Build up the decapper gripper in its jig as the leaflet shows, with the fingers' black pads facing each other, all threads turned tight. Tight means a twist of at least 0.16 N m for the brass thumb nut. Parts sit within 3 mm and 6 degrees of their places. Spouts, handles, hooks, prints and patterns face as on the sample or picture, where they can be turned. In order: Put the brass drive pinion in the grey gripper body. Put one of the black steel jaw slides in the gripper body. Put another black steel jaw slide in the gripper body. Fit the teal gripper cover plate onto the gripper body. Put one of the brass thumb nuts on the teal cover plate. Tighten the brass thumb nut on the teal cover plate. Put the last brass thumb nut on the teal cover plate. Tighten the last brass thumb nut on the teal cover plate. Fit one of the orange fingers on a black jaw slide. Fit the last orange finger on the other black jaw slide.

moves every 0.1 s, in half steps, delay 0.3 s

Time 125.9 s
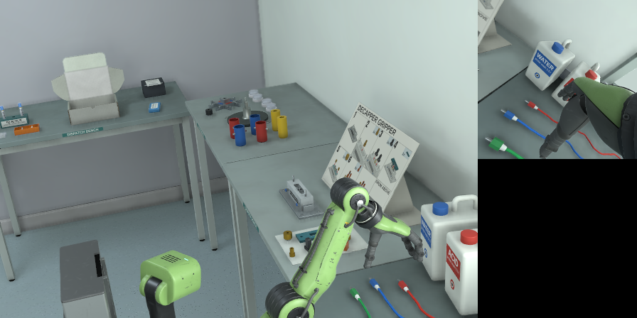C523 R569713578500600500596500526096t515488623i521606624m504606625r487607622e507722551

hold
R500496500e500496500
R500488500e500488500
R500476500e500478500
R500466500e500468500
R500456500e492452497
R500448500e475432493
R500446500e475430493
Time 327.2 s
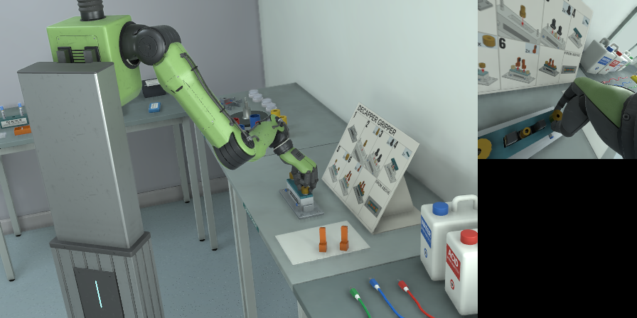C523 R531726708501600507582504443008t510529623i516562625m507544569r490540560e482664650

R497498500500502500500t512540480i507464480m500500497r500501498
R499500499501512499500m500501498
R499500499501522499500r500501499
R499498499500518500500
hold
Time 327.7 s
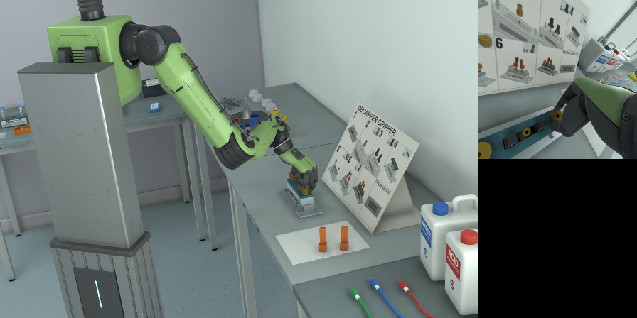C523 R531726708501600507580504441008t511529624i516562625m507544564r490542557e481665651

Rt514540480m500501499r500501500
hold
Rt511531487i505472487
Rt503511497i501490497m500499501
Rt499499500i500501500r500499500
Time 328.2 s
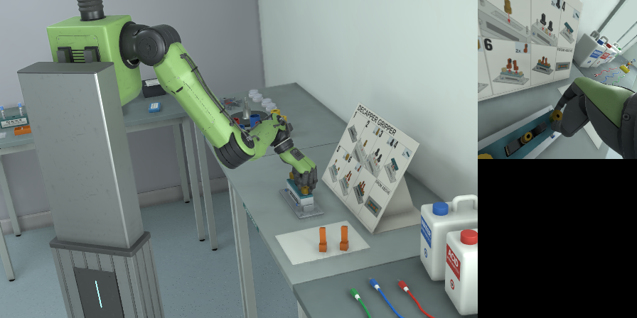C523 R531726708502600507574503433009t511529624i516562624m507545563r490543556e481665654

Rt499498500i500502500
R497500500t500498500i500503500
Rt500497500i500504500
Rt503495500i500507500m500499505r500499504
Rt504496500m500500506r500499505
Rt504499500i499503500m500500506r500499505
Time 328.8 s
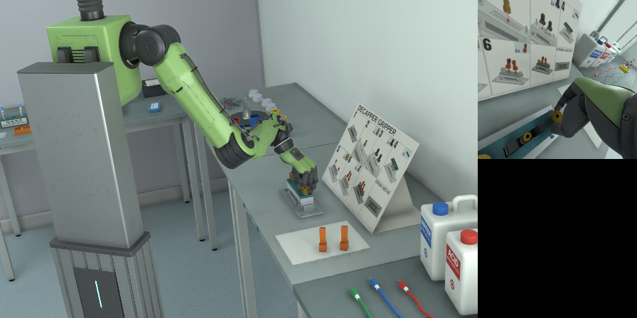C523 R531726708502600507574503433013t510526624i516564625m507544563r490542556e481665654

Rm500500506r500499506
Ri499500501r500499505
hold
Rm499500502
R500496500t501500501
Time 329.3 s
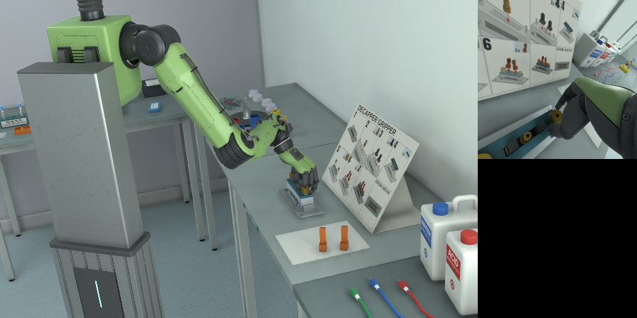C523 R531726708502600507574504433020t514522624i515571625m507544571r490541562e481665654

R499480499499500499500
R499462493495498497500t501499500i500498499
R502464472483494499500t500501500i500499500
R506478449473488503500i500499500
R508488440468486507500
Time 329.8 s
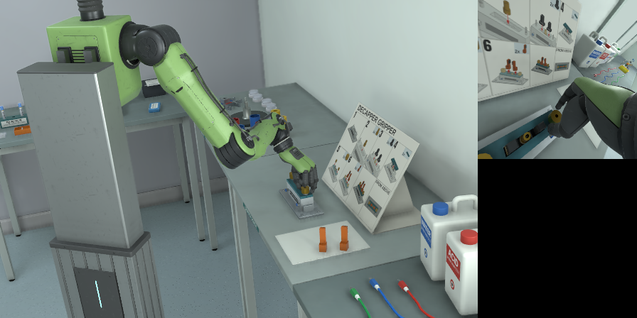C523 R530724708502600507574503433020t515523624i515571626m506543574r490540566e482665653

R509496438468486510500
R509500438467486511500
R509502435468486512500
R509504435470488511500
R509506433469488514500
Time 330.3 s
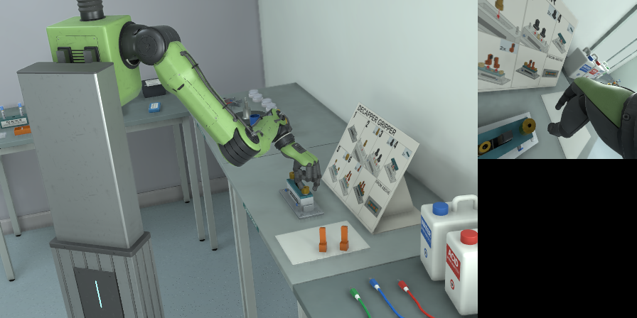C523 R532718694499599484581491442018t515523624i515571626m506543574r490540566e485661648

R509506433471488515500
R508508431471488515500
R510510430472486517500
R510510427472486517500
R508510425472486517500
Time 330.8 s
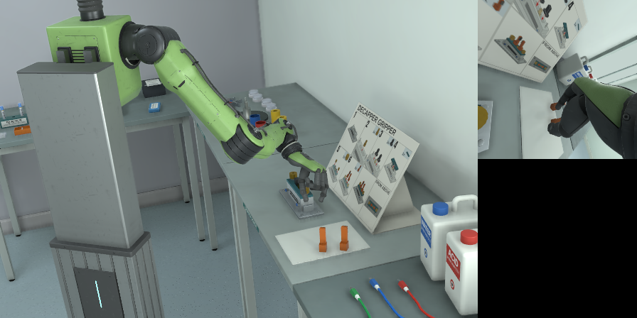C523 R534720675491589456589487456018t515524624i515571626m506543574r490540566e488657643

R508510425475486517500
R506510438481488515500
R504506453485492511500
R503502476
R502500493499498501500
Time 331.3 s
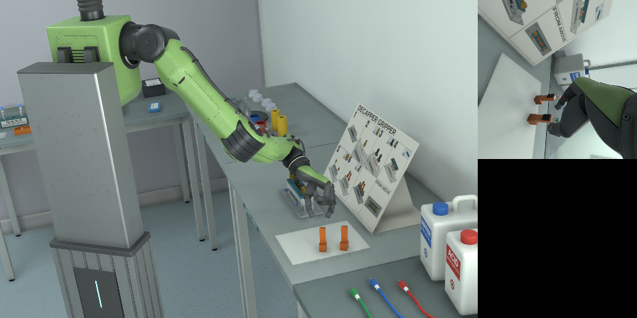C523 R536722654485573433595492471018t515524624i515571626m506543574r490540566e488653636

R500500500
hold
R499502501
R499510501503500500500
R500522500504500502500
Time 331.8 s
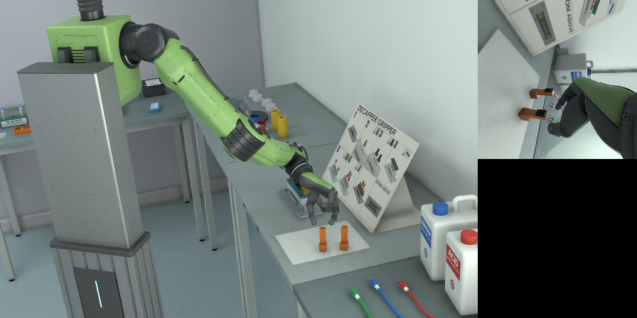C523 R537723648485567427597495475018t515524624i515571626m506543574r490540566e488652634

R499530499505502503500
R499532499505502503500t500504500i500495500
R500524500505500503500t500505500i500494500
R500516503504500502500t500505500i500494500
R499510501t500505500i500494500
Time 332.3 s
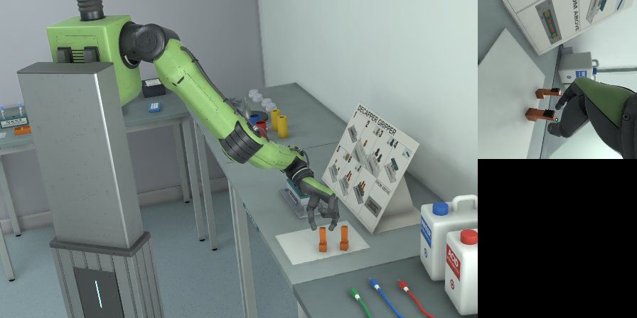C523 R537728648483569430597498474018t515524624i515570626m506543574r490540566e487653635

Rt500504500i500494500
Rt500504500i501493500
Rt500505500i501493500
Rt500502499i500496499
Rt501507498i501492497m500500498r500500499
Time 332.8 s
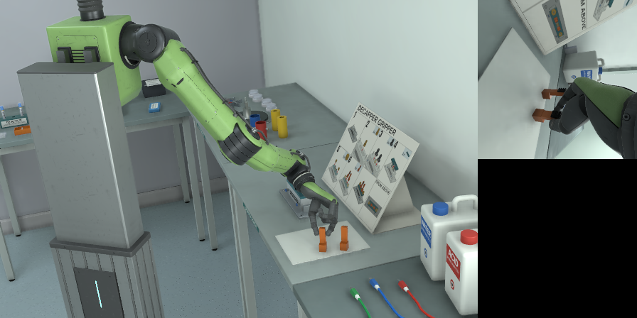C523 R537731648482571432597500474006t515531625i515561626m506543574r490540566e486655636

Rt501512496i502488495m501500497r500500497
Rt501514495i502488495
R500498500t501515496i502487496m500500497r500500497
R500490500m500500497r500500497e500490500
R500478500m500500497e500478500
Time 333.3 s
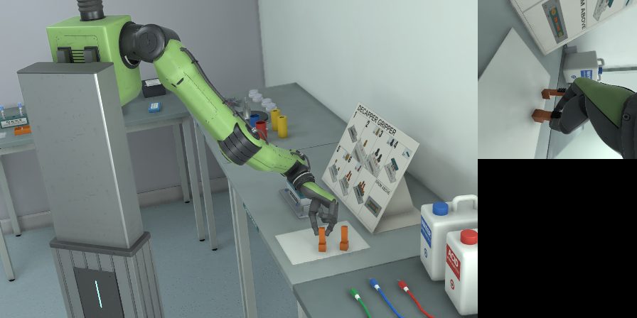C523 R537731648482571432597500474004t515532624i516558626m506544572r490540564e486655636

R500472500i503486495m500500497r500500497e500470500
R500478500e500476500
Rt502513496i502486495m500500497r500501497
hold
Rm500500497
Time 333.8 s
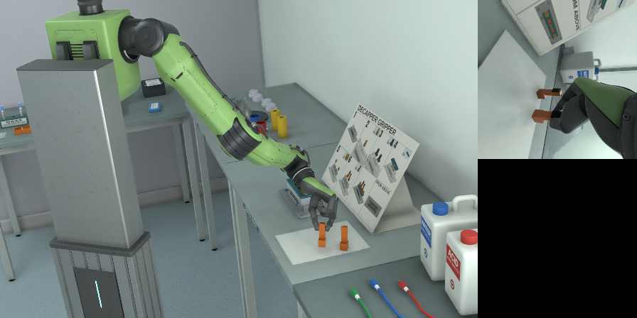C523 R537727648482571432597500474004t515533624i516559626m507544568r490540559e486651636

Rm500500497r500501499
hold
R501494507501494501500
R507484523501482504500m500501499r500501499
R512476537504472507500
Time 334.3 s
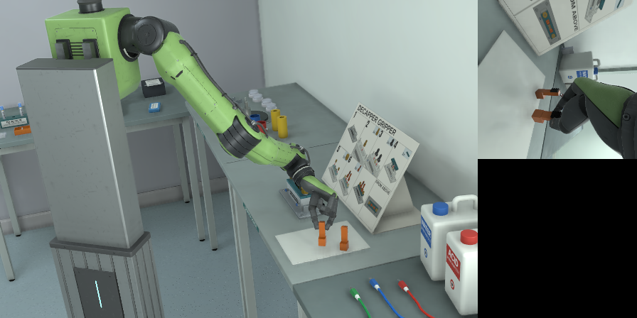C523 R537726648482571432597500474004t515532625i516558626m507544564r490541557e486650636

R513474545504466507500
R512474546504464507500
R507476547504464507500
R506476546504464507500
R505478544504464507500
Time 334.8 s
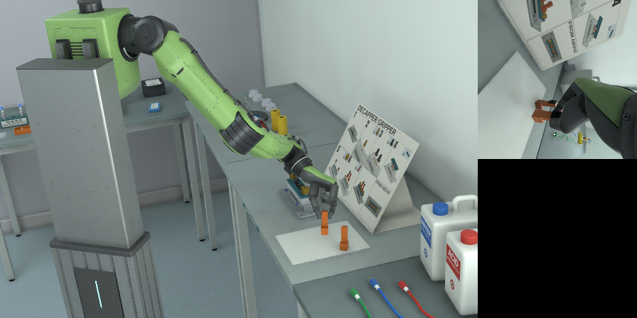C523 R540722655492572431600504493004t515532625i516558626m507545563r490543556e488647634

R503478545503464506500
R500480545503464506500
R499480544503464506500
R496482541503464506500
R496484541501462504500
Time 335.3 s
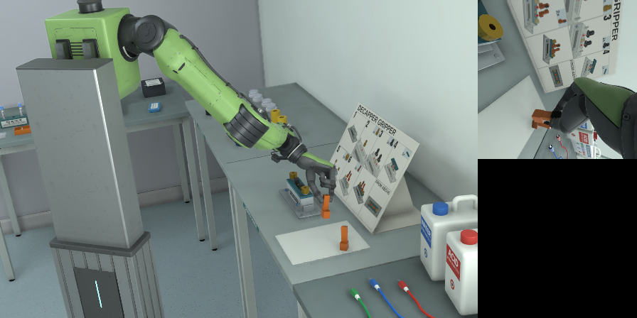C523 R542715668512574434595511530004t515532625i516558626m507545563r490543556e491641630

R496486541501462504500
R495486542503464503500
R494488541503464503500
R492488539503464503500
R492490539503464503500
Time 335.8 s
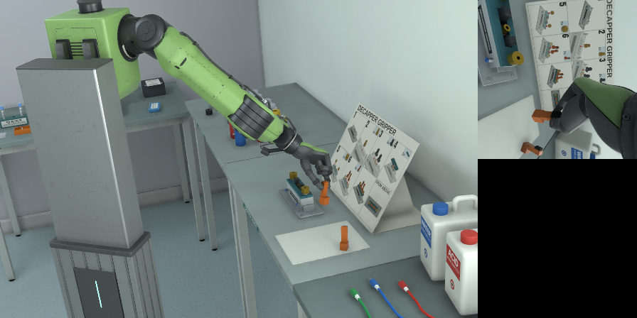C523 R542710680531576443578514561004t515532625i516558626m507545563r490543556e495635628

R491492538503462503500
R491492538503462503500
R490492536501464501500
R491494535503464503500
R490494533503462503500
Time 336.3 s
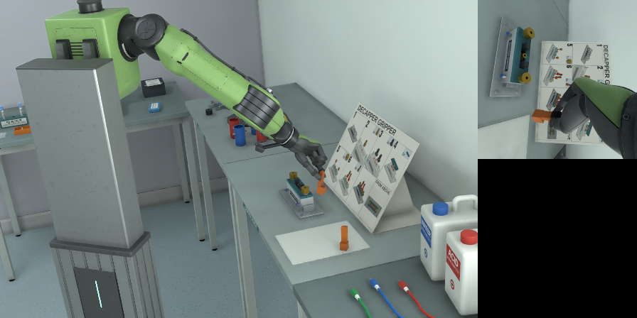C523 R541707692546578458551515585004t515532625i516558626m507545563r490543556e499629627

R490496531503464503500
R491496532503464503500
R491494529504462502500
R493494528504462502500
R493494525504464502500
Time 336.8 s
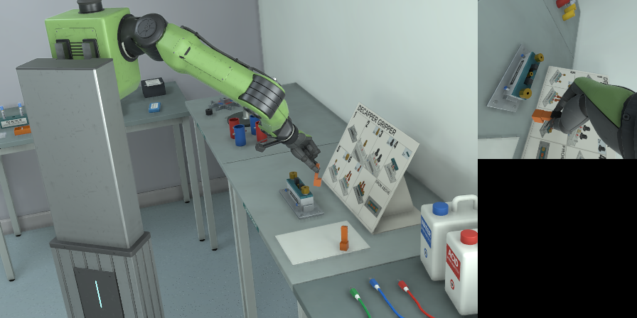C523 R539706702556580478519514597004t515532625i516558626m507545563r490543556e503623627

R493494525503464500500
R493494522503462500500
R495492521504462502500
R493490519504464502500
R495490518504464502500
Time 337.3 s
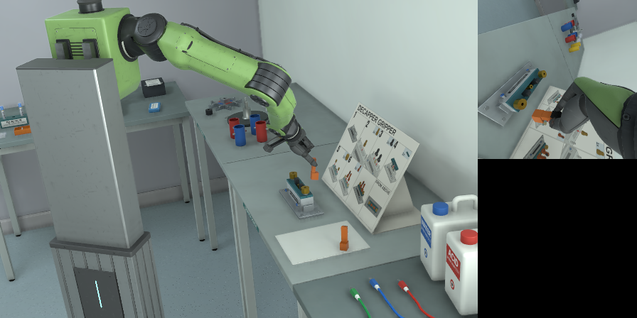C523 R537704710559581501484511598004t515532625i516558626m507545563r490543556e507616630

R495488515504464502500
R496486514504464502500
R498482513504464502500
R497480511504462502500
R495478510504462499500
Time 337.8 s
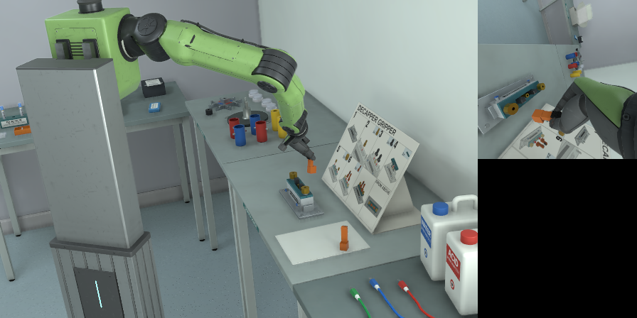C523 R535702716554581523451507587004t515532625i516558626m507545563r490543556e511609633

R497476508504464499500
R497474508506464500500
R497472508506464500500
R495470507503464500500t503514496
R495468507503464500500
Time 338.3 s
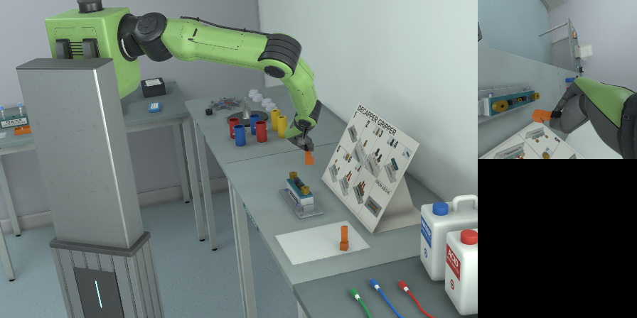C523 R534696719542580544424504565004t515532625i516558626m507545563r490543556e516601639

R494466508506462500500
R494462508506462500500
R493460507506464500500
R490460507506464500500
R488458505506464500500
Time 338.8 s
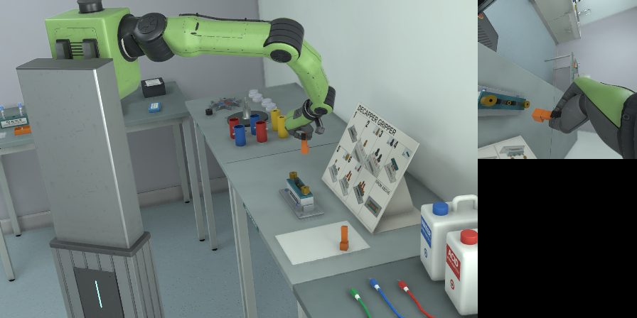C523 R532687722523577559406502535004t516532625i516558626m507545563r490543556e519594647

R490456507506464500500
R488456508507464502500
R485456508507464502500
R485456508507466502500
R487464506506472500500
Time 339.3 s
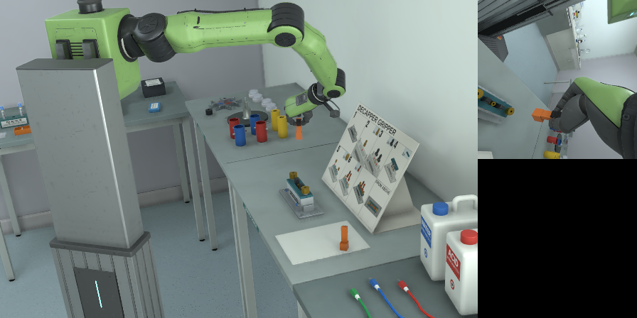C523 R529677724503574567400500504004t516532625i516558626m507545563r490543556e521586656

R491482502503486500500
Rt500514495i502487495
hold
hold
hold
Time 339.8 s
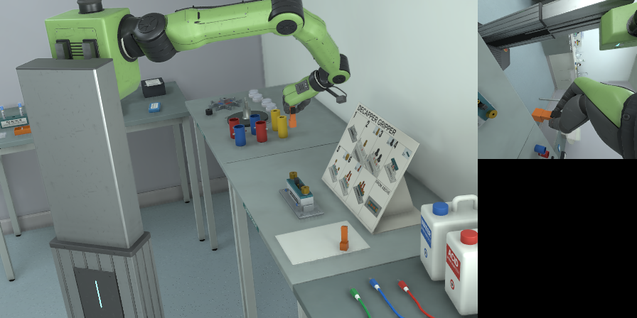C523 R525667726484570569403500478004t516532625i516558626m507545563r490543556e522581664

R499508501e500508500
R499520501e500520500
R500532500e500532500
R501544501e500540500
R501554501e500546500
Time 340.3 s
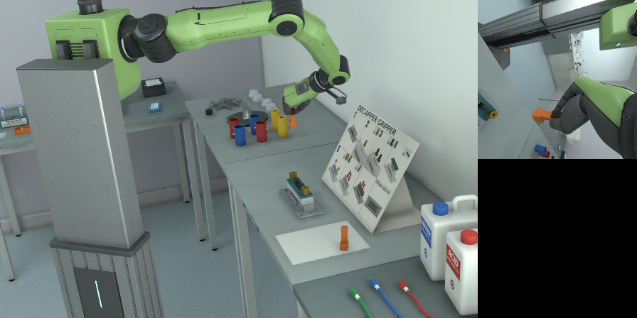C523 R525669725484570569402500478004t515533624i516559626m507545563r490543556e522581664

R501554501e500546500
R501546501e500544500
R500546503e500544500
R500544503e500542500
R501548501e500544500
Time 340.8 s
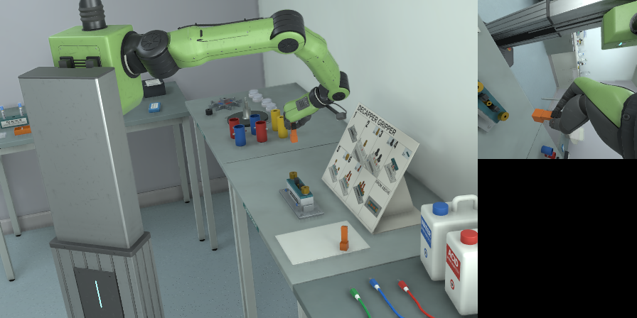C523 R525681725485571569402501478004t515533624i516559626m507545563r490543556e522592664

R501546501e500544500
R501546501e500544500
R501546501e500544500
R501546501e500544500
R500544503e500542500
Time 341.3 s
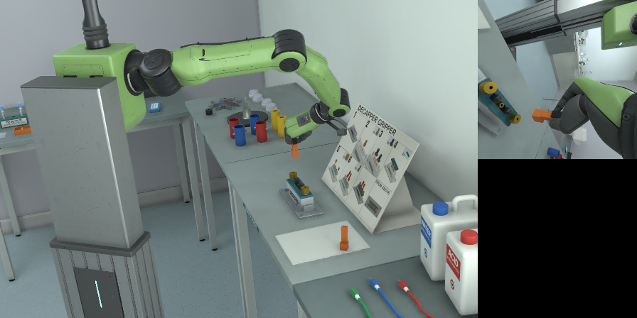C523 R525694725485571569402500478004t515533624i516559626m507545563r490543556e522605664

R500546503e500542500
R501542501e500542500
R501534501e500542500
R501520501e500528500
R499508501e500510500
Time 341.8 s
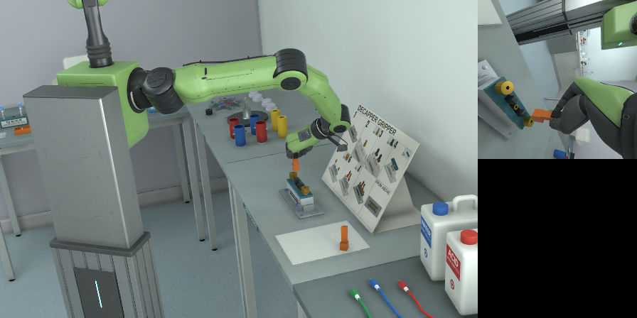C523 R525706725485570569402500478004t515533624i516559626m507545563r490543556e522617664

hold
hold
hold
hold
hold
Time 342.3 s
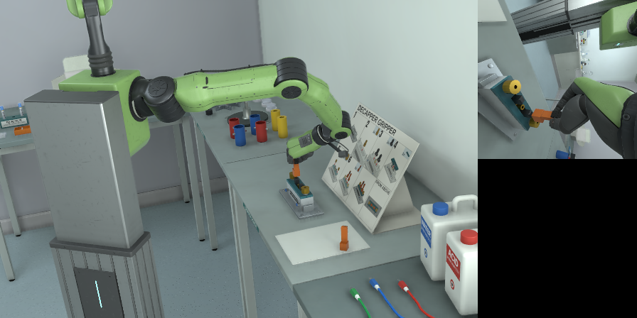C523 R525710726484570569402500478004t515533624i516559626m507545563r490543556e522623664

hold
R500502500
R500504500
R500504500
R500506500
R500506500
R500508500e500508500
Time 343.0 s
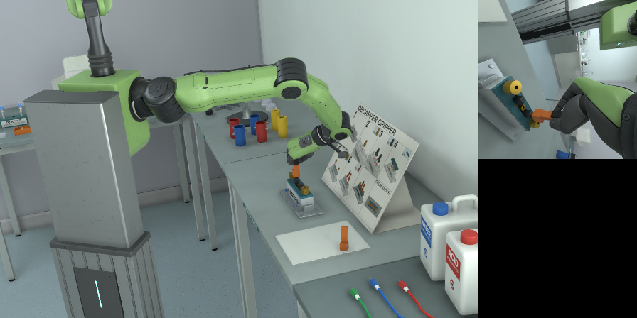C523 R525710726484570569402500478004t515533624i516559626m507545563r490543556e522624664

R500508500e500510500
R500510500e500510500
R499508501e500510500
R497510500e500510500
R500510500e500510500
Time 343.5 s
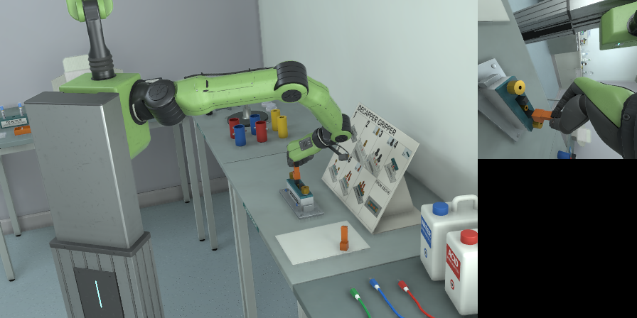C523 R525712726484570569402500478004t515533624i516559626m507545563r490543556e522626664

R500510500e500510500
R500510500e500510500
R500510500e500510500
R500510500e500510500
R500508500e500508500
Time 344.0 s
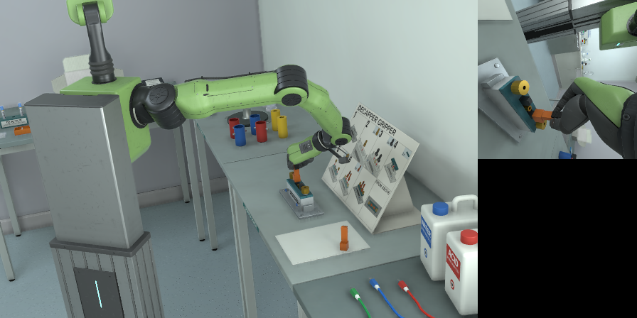C523 R525715726484570569402500478004t515533624i516559626m507545563r490543556e522628664

R499508501e500506500
R499506501e500506500
R500504500e500504500
R500504500e500502500
Rt503513496
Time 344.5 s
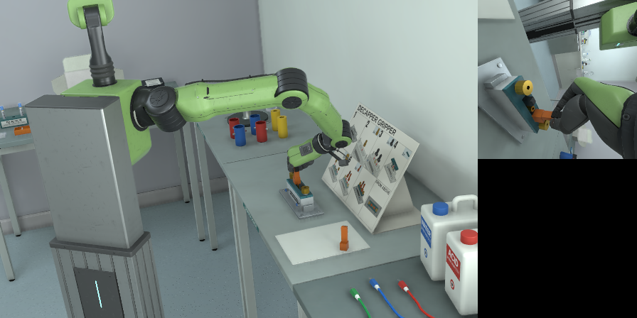C523 R525717726484570569402500478004t515533624i516559626m507545563r490543556e522630664

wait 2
R500504500
R500506500
R500508500499500499500
hold
R499508501
hold
